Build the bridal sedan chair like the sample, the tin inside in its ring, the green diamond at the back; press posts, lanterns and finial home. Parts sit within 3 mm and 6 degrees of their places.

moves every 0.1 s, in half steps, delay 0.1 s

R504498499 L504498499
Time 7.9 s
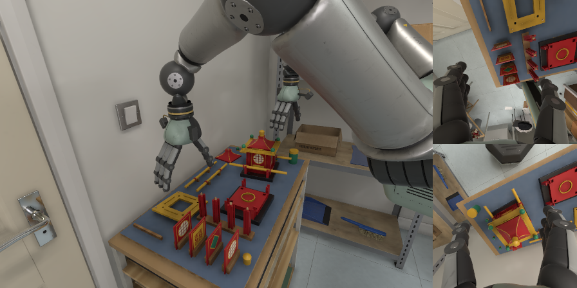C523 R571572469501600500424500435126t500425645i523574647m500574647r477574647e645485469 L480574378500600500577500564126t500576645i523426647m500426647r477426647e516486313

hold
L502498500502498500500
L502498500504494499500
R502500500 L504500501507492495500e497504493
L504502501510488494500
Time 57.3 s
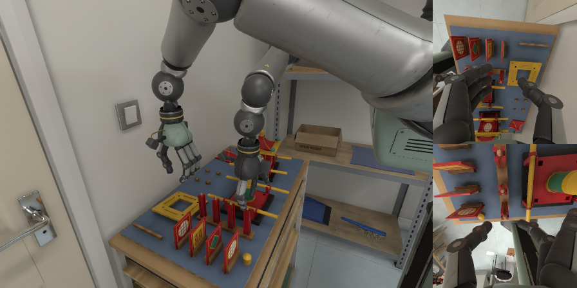C523 R521602385500600500549500587045t500468645i523603629m500530646r477601631e556503443 L472578388500600500413500550046t500532645i523470647m500470647r477470647e504481324

R502528502
R502540500t500505500m500496500
R502544500t500505500m500496500
R502540502t500505500m500496500
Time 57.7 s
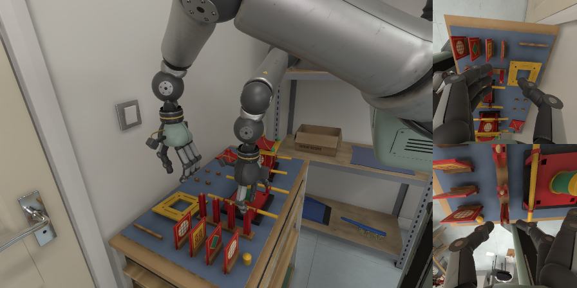C523 R520606385501600500549500587039t500471645i523603629m500527646r477602629e555506442 L472578388500600500413500550046t500532645i523470647m500470647r477470647e504481324

R504532501t500505500m500496500
R504518501t500505500m500496500
Rt500505500m500496500
Rt500505500m500496500
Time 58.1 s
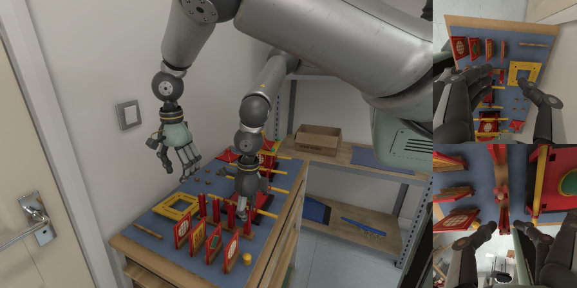C523 R521615385501600500549499587029t500476645i523603629m500523646r477603629e555511442 L472578388500600500413500550046t500532645i523470647m500470647r477470647e504481324

Rt500505500m500496500
Rt500505500m500496500
Rt500505500m500496500
Rt500505500m500496500
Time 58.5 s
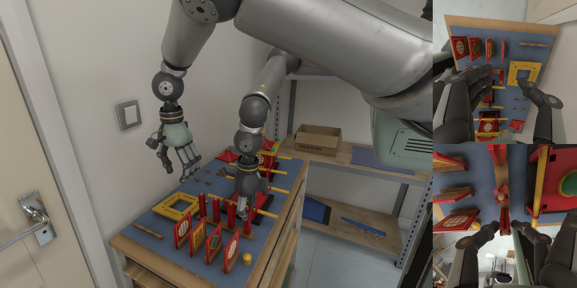C523 R520615385501600500549500587018t500483645i523603629m500518646r477603629e555511442 L472578388500600500413500550046t500532645i523470647m500470647r477470647e504481324

Rt500503499m500495499
Rt500514494i500498502m500478490r500496504
R504500501t500524487i500495505m500463478r500494505
Rt500528483i500492506m500459472r500494505
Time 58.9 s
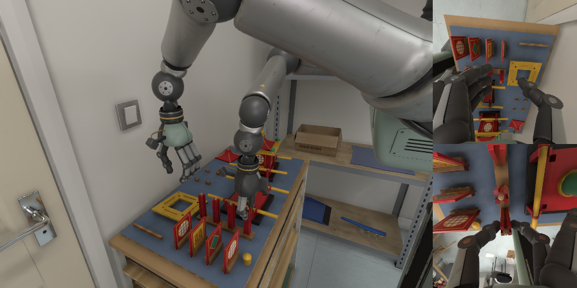C523 R520615385501600500549500587013t500485645i523602630m500516646r477602629e555511442 L472578388500600500413500550046t500532645i523470647m500470647r477470647e504481324

Rt500529483i500493506m500459473r500494505
R502496500t500528484i500494505r500494505
R502484500t500527485i500493505r500493505
R504470501r500494504
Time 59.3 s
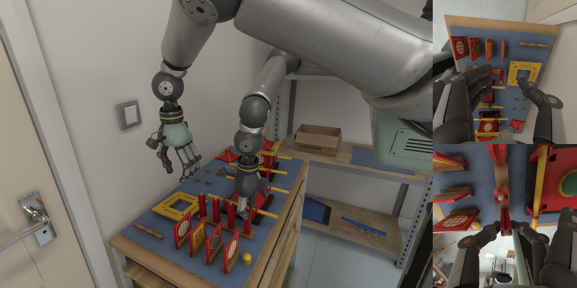C523 R520615385501600500549500587010t500487644i523595636m500515645r477596635e555511442 L472578388500600500413500550046t500532645i523470647m500470647r477470647e504481324

R506456508
R512446517i500501499r500495503
R520438537
R529440560500500498500r500495503
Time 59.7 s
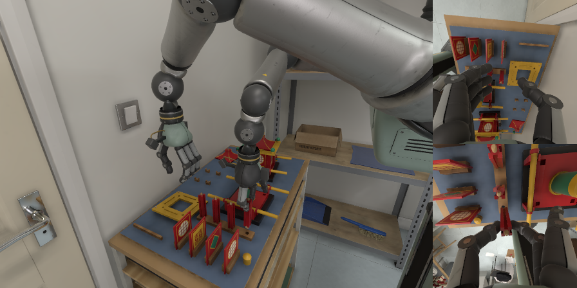C523 R521607386500600500549500587010t500487644i523585643m500515646r477589640e556505445 L472578388500600500413500550046t500532645i523470647m500470647r477470647e504481324

R535454572502500498500e525456561
R536472576502500498500e529450554
R529504560502500498500e521474542
R521530542e508510528
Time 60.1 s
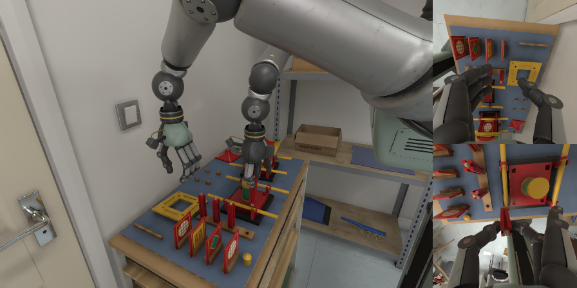C523 R527597401501600501549498587010t500487644i523584643m500515646r477584643e561495458 L472578388500600500413500550046t500532645i523470647m500470647r477470647e504481324

R513540524
R506532510500500498500
R503520503
hold
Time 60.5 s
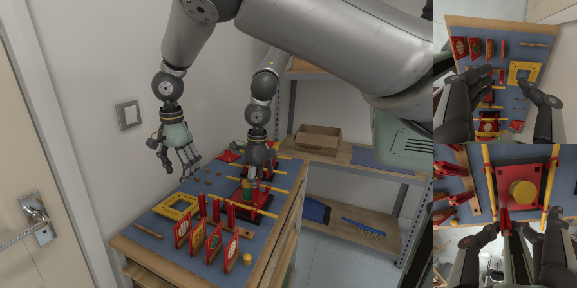C523 R530604407502600502549497587010t500487644i523584643m500515646r477584643e562498462 L472578388500600500413500550046t500532645i523470647m500470647r477470647e504481324

hold
hold
R500502498502500500500
R499508496504500499500
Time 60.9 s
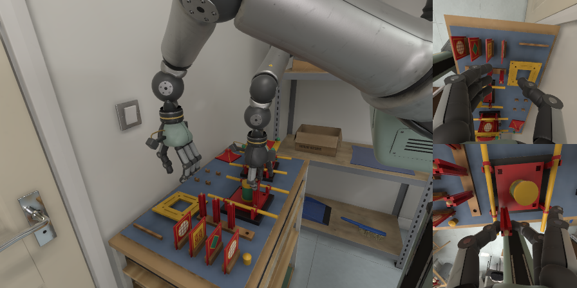C523 R530605407502600502549497587010t500487644i523584643m500515646r477584643e562498462 L472578388500600500413500550046t500532645i523470647m500470647r477470647e504481324

R499512496
R500512498
R502510500
R504510501
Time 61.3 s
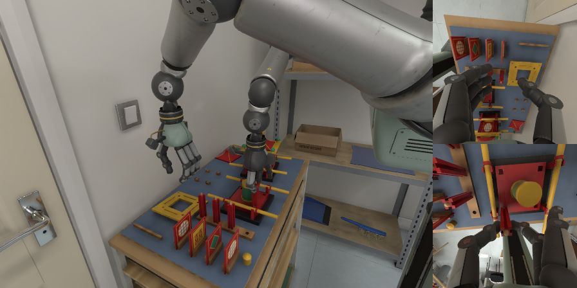C523 R529607406503600504549495587010t500487644i523584643m500515646r477584643e561500459 L472578388500600500413500550046t500532645i523470647m500470647r477470647e504481324

R504510501
R504510501
R502510500
R502512500
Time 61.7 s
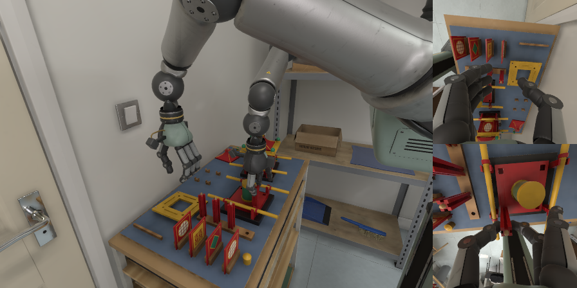C523 R530610406503600504549495587010t500487644i523584643m500515645r477584643e560501459 L472578388500600500413500550046t500532645i523470647m500470647r477470647e504481324

R504516501
R505520503
R503518503
hold
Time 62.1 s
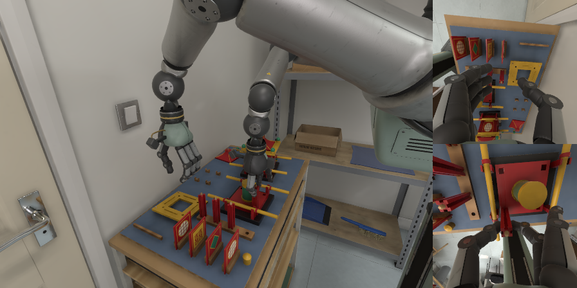C523 R530610406502600504549495587010t500487643i523584643m500515645r477584643e560502459 L472578388500600500413500550046t500532645i523470647m500470647r477470647e504481324

hold
R504506501t500514494i500502499m500477490
R504496501t500499500i500501500m500499500
R504494501m500499500
Rt500499500m500499500
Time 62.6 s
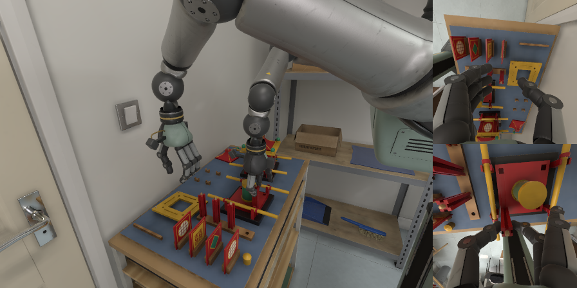C523 R529610406503600504549495587012t500487643i523585643m500516646r477584643e560502459 L472579388500600500413500550046t500532645i523470647m500470647r477470647e504481324

Ri500499500m500499500
Rt500499500i500501500m500500499r500501499
R502498500t500495500i500502499m500503499r500503498
Rt500495500i500501500
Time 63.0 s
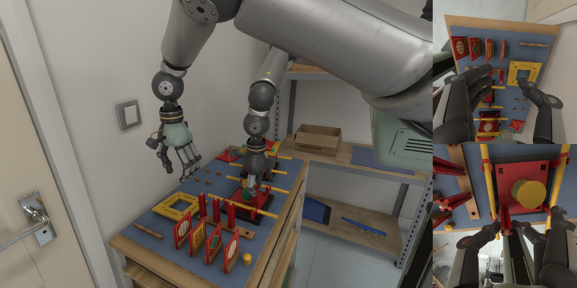C523 R530610406503600504549495587016t500485644i523584643m500518646r477584643e560502459 L472578388500600500413500550046t500532645i523470647m500470647r477470647e504481324

Rt500498500i500502499m500501500
R504488501t500496500i500507496m500503500r500506496 L498498491
R502472500t500492501i500511492m500507501r500511493 L492494480
R493452496502500502500t500488501i500508494m500510501r500512491 L485492466
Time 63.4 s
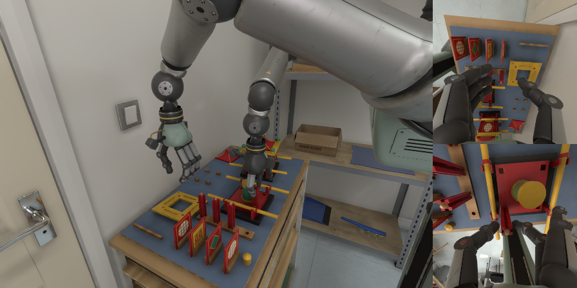C523 R530609406503600504549495587022t500481644i523588641m500520646r477587640e560501459 L471578387500600500413500550046t500532645i523470647m500470647r477470647e504481324

R481438494501500504500t500489501i500511491r500510492 L479494456
R456442488502500509500r500504496 L479500458
R432458482503500513500r500505495 L486502470
R416482481505500515500i500507494 L493502486
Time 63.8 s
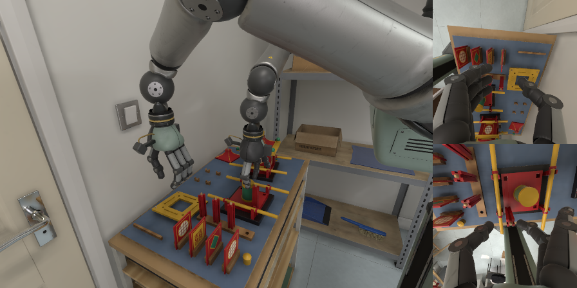C523 R524598405499600505550496587042t500470645i523596635m500529647r477597634e561494457 L467578379500600500413500550046t500532645i523470647m500470647r477470647e504481318

R410500481505500515500i500504496r500506495
R418514481503500513500i500504496 L504500501
R430524484501500513500i500502498r500503497
R453526489r500502498
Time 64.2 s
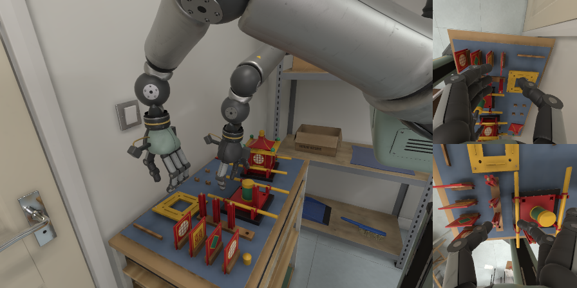C523 R505597400489599508550498587044t500468645i523601631m500530647r477600631e558495445 L466578377500600500413500550046t500532645i523470647m500470647r477470647e504482317

R475524494501500504500
R490514498
Rr500501499
R504500501
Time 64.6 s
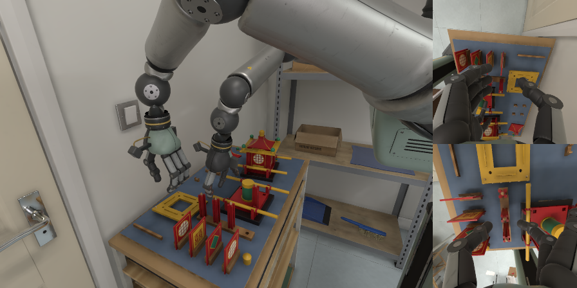C523 R497602398486599509550499587044t500468645i523603629m500530647r477602630e556500439 L466578377500600500413500550046t500532645i523470647m500470647r477470647e504482317

hold
hold
hold
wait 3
R504514501t500503500m500497500
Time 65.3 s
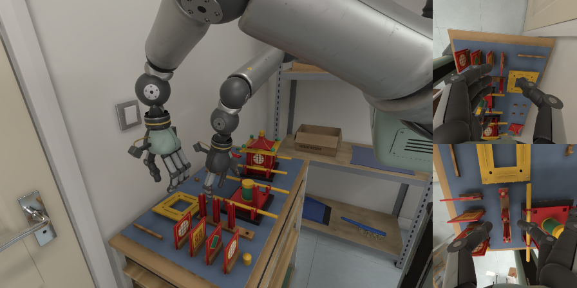C523 R497602398486599509550500587044t500468645i523603629m500530647r477602629e556500439 L466578377500600500413500550046t500532645i523470647m500470647r477470647e504482317

R504530501t500505500m500495500
R504542499
R504544501t500505500m500495500
R504542501t500505500m500495500
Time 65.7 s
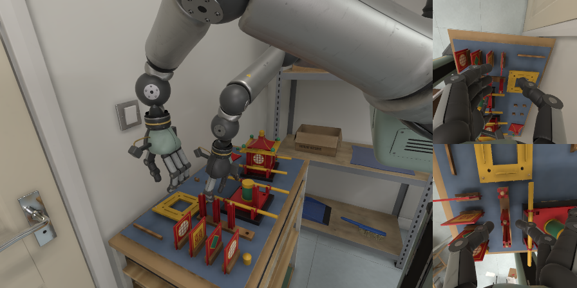C523 R497608398486599509550500587037t500472645i523603629m500526647r477602629e555504439 L466578377500600500413500550046t500532645i523470647m500470647r477470647e504482317

R502532500t500505500m500495500e496538501
R502516500t500505500m500495500e497530503
Rt500505500m500495500
Rt500505500m500495500
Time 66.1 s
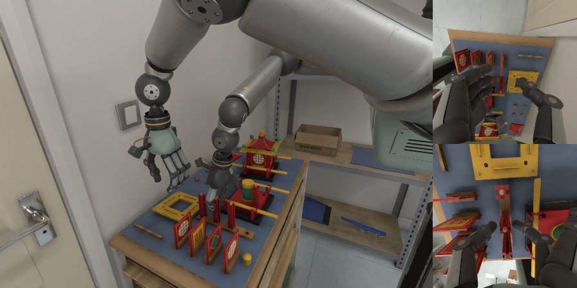C523 R497615398486599509550500587026t500477645i523603629m500521647r477602629e554510439 L466578377500600500413500550046t500532645i523470647m500470647r477470647e504482317

Rt500505500m500495500
R504498501t500505500m500495500
Rt500505500m500495500
Rt500504498m500492497
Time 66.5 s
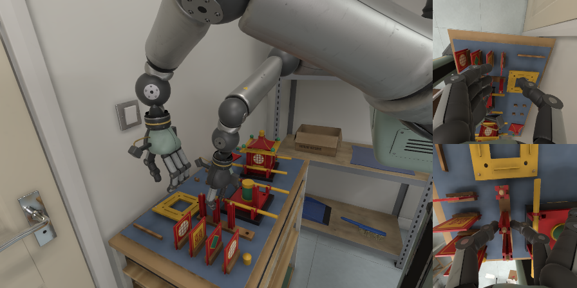C523 R497615398486599509550500587016t500482645i523603629m500516647r477602629e554510439 L466578377500600500413500550046t500532645i523470647m500470647r477470647e504482317

Rt500514494i500495504m500478489r500495504
Rt500523488i500494505m500465479r500494505
Rt500526486i500494505m500463476r500494505
Rt500526486i500494505m500462476r500494505
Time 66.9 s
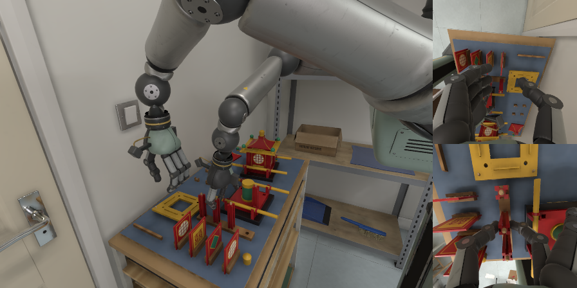C523 R497615398486599509550500587011t500484644i523599632m500513646r477599632e554510439 L466578377500600500413500550046t500532645i523470647m500470647r477470647e504482317

Ri500494505r500494505
R504496501i500493505r500493505
R504484501i500493504r500493504
R503468503i500494504r500494504
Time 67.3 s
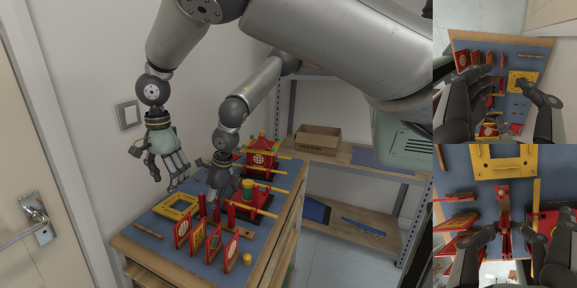C523 R497615398486599509550499587011t500485644i523592637m500513646r477592638e554510439 L466578377500600500413500550046t500532645i523470647m500470647r477470647e504482317

R508454508i500493504r500493504
R515444516i500493504r500493504
R528440537i500496502r500496502
R541440555500502498500i500497502m500462475r500497501
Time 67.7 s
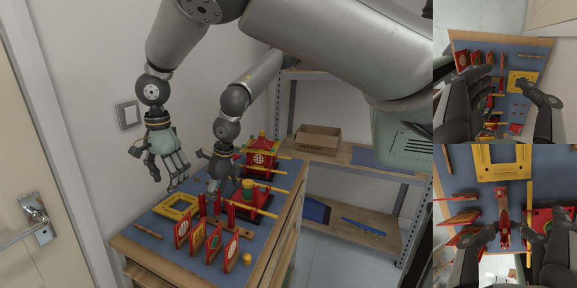C523 R498607400485599509550500587010t500485644i523584643m500513646r477584643e556504442 L466578377500600500413500550046t500532645i523470647m500470647r477470647e504482317

R548456567t500526486i500497501m500460474r500497501
R548476567502500498500t500527485i500498501m500459472r500497501
R539506554502500498500r500497501
R527532535i500498501
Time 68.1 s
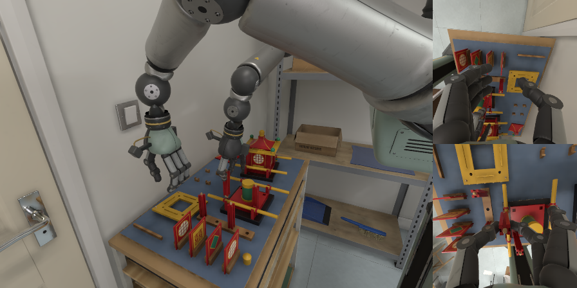C523 R507597413486599510550499586010t500485644i523580644m500513646r477580644e561496458 L466578377500600500413500550046t500532645i523470647m500470647r477470647e504482317

R514540518
R507532506
R502516500
hold
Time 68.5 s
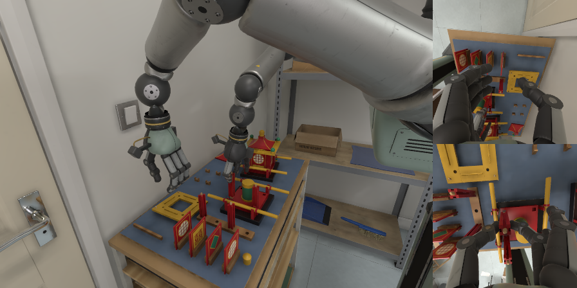C523 R511605418487599510550498586010t500485644i523579645m500513646r477578645e561500462 L466578377500600500413500550046t500532645i523470647m500470647r477470647e504482317

hold
R503504503502500498500
R502508502
R502510500
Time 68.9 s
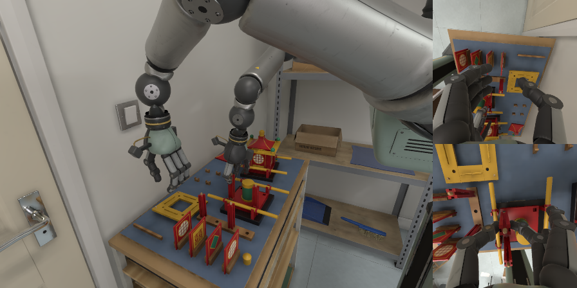C523 R511606418487599511550497586010t500485644i523578645m500513646r477578645e561501461 L466578377500600500413500550046t500532645i523470647m500470647r477470647e504482317

R502510500
R502512500
R504510501
R504510501
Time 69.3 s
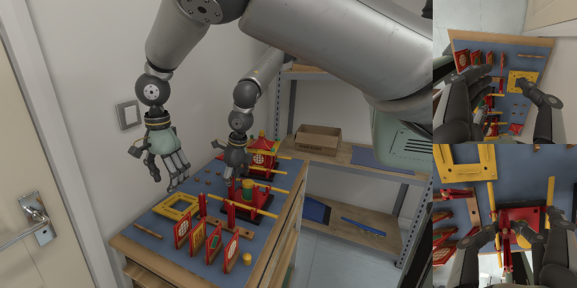C523 R510608418488599511550496586010t500485643i523578645m500513646r477578645e560502460 L466578377500600500413500550046t500532645i523470647m500470647r477470647e504482317

R502510500
R502510500
R504512501
R504516501
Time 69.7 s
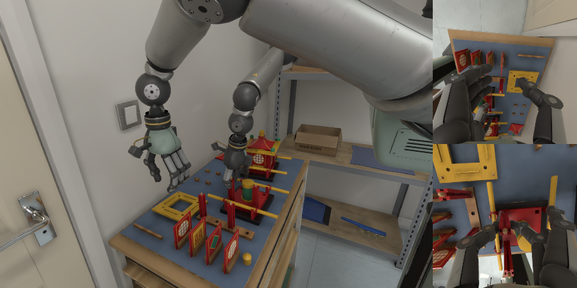C523 R510610418487599511551497586010t500485643i523578645m500513645r477578645e560504460 L466578377500600500413500550046t500532645i523470647m500470647r477470647e504482317

R503520503
hold
hold
R504506501t500520490m500467481
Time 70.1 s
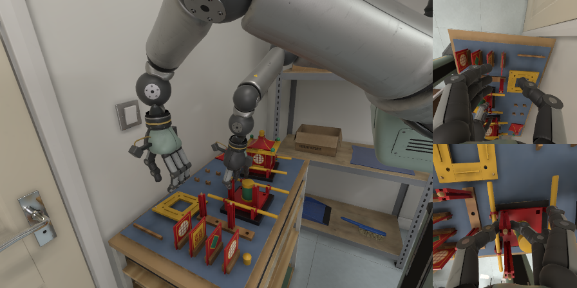C523 R510611418487598512551497586010t500486643i523578645m500513645r477578645e560504460 L466578377500600500413500550046t500532645i523470647m500470647r477470647e504482317

R504496501t500507497m500488495
R504496501t500499500m500499500
Rm500499500
Rm500499500
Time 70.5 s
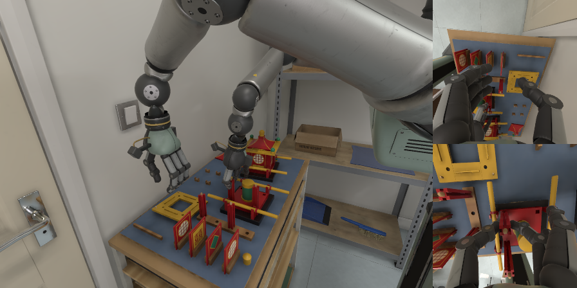C523 R510610418488599512550496586012t500485643i523578645m500514646r477578645e560504460 L466579377500600500413500550046t500532645i523470647m500470647r477470647e504482317

Rt500500499m500500499
Rt500498499m500502499
Rt500498499m500503499
R502496500t500499500m500501500
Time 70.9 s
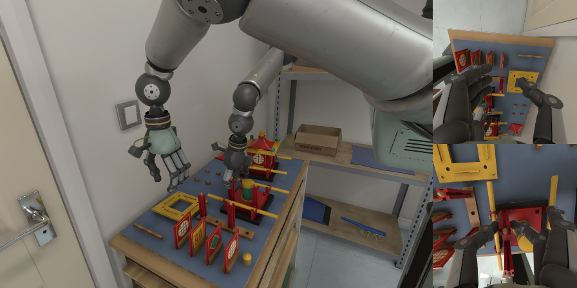C523 R510610418487599511550496586017t500482643i523578645m500516646r477578645e560504460 L466578377500600500413500550046t500532645i523470647m500470647r477470647e504482317

R504484499t500495501i500506497m500505501r500506497
R504468499500502500500t500491502i500514492m500509501r500513493
R503454495496516501500t500487502i500514492m500512501r500514492
R503446488491532504500i500513491r500517489
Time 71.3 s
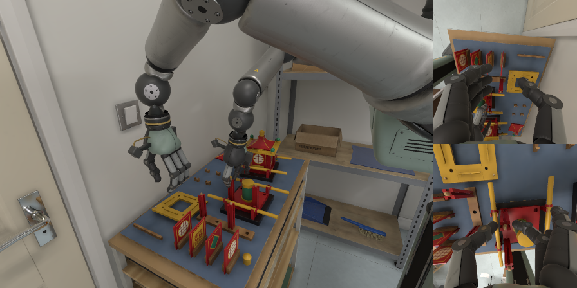C523 R510606417488599511552497585029t500477644i523587641m500523646r477586641e561502460 L466578377500600500413500550046t500532645i523470647m500470647r477470647e504482317

R502454482487546503500i500511492r500513491
R501468480483554502500i500509492m500503500r500509493e503490503
R500480475481558502500r500505496e502488498
R500484471482560500500i500502498e498500498
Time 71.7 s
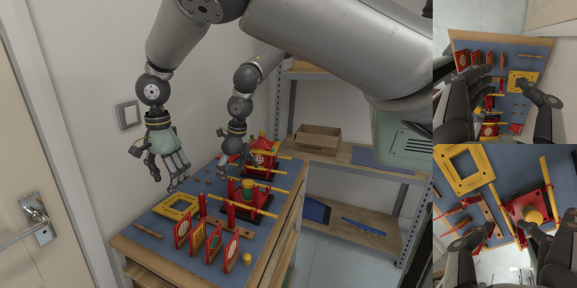C523 R510597413488599505579506561044t500469645i523600632m500530647r477600631e562498462 L466578377500600500413500550046t500532645i523470647m500470647r477470647e504482317

R501490467482560500500i500504496
R501496467484558498500i500504496
R501500467484558498500
R500502465482560496500e495510493
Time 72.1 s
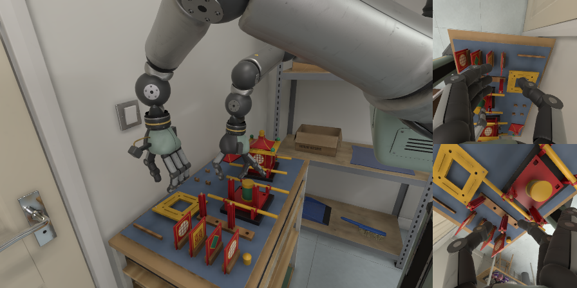C523 R510596406490599497598510519045t500468645i523599633m500531647r477603629e561500462 L466578377500600500413500550046t500532645i523470647m500470647r477470647e504482317

R501506467483560494500e494508488
R501506467483560494500
R502514466483558494500i500504496
R500518465485556493500
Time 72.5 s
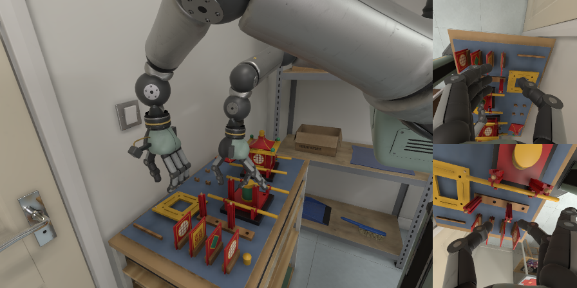C523 R509597398491599489596506473045t500468645i523598633m500531647r477603629e560504461 L466578377500600500413500550046t500532645i523470647m500470647r477470647e504482317

R501522469489540493500
R501520478495518497500
R503512488i500504496
hold
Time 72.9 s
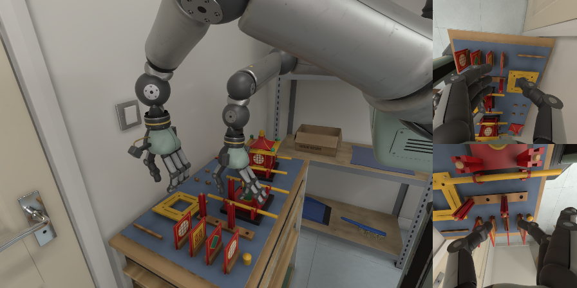C523 R509602392492599485587499450045t500468645i523598633m500531647r477603629e559511459 L466578377500600500413500550046t500532645i523470647m500470647r477470647e504482317

R504500501500500502500
hold
Ri500504496
R502500500t500501500i500505496m500499500
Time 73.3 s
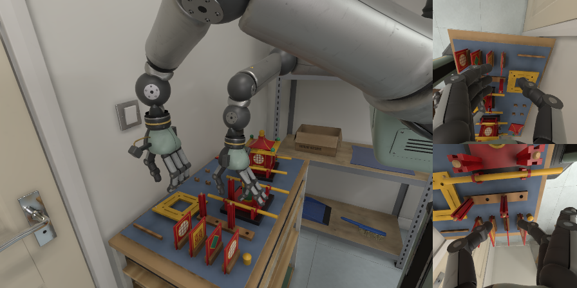C523 R509602392492598485586500450045t500468645i523598634m500531647r477603629e558512459 L466578377500600500413500550046t500532645i523470647m500470647r477470647e504482317

R502512500t500505500m500495500
R504526501
R504538501t500505500i500503497m500495500
R502544500t500505500m500495500
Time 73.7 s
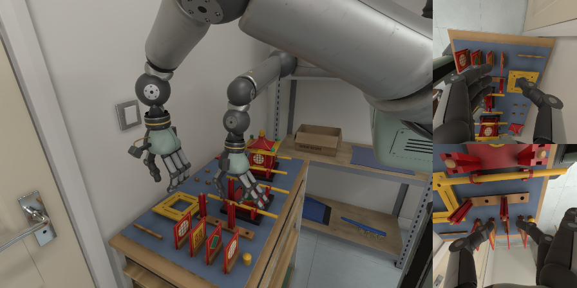C523 R509606392492599485587500450037t500472645i523601631m500527647r477603629e558514459 L466578377500600500413500550046t500532645i523470647m500470647r477470647e504482317

R502542500t500505500m500495500
R502532500t500505500m500495500
R504518501t500505500m500495500
Rt500505500m500495500
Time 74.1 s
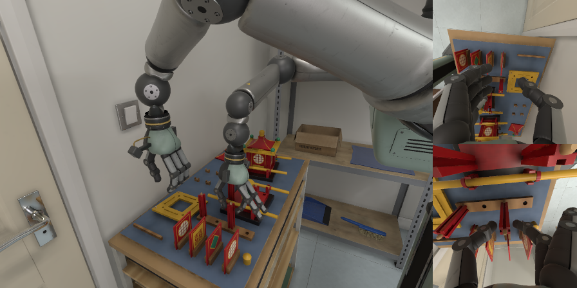C523 R509615392492599485587499450026t500477645i523600632m500521647r477603629e558519458 L466578377500600500413500550046t500532645i523470647m500470647r477470647e504482317

Rt500505500m500495500
Rt500505500m500495500
Rt500505500m500495500
Rt500505500m500495500
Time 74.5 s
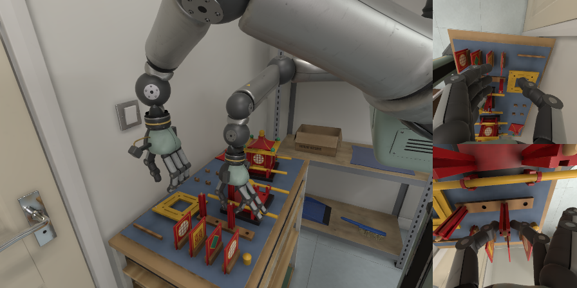C523 R509615392492599485587500450016t500482645i523600632m500516647r477603629e558520458 L466578377500600500413500550046t500532645i523470647m500470647r477470647e504482317

Rt500509497i500502498m500485494r500498502
Rt500519490i500499501m500469483r500495504
Rt500529483i500496503m500458470r500494505
Ri500494505m500459471r500494505
Rt500528484i500494505m500458471r500494505
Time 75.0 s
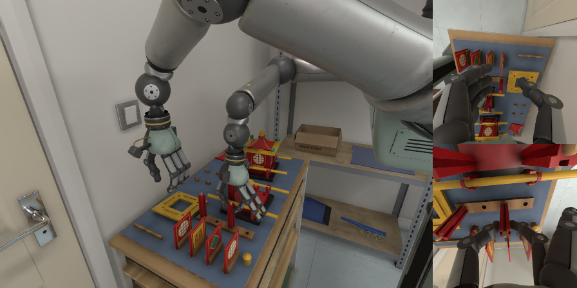C523 R509615392492599485587500450011t500485644i523598634m500513646r477598633e558520458 L466578377500600500413500550046t500532645i523470647m500470647r477470647e504482317

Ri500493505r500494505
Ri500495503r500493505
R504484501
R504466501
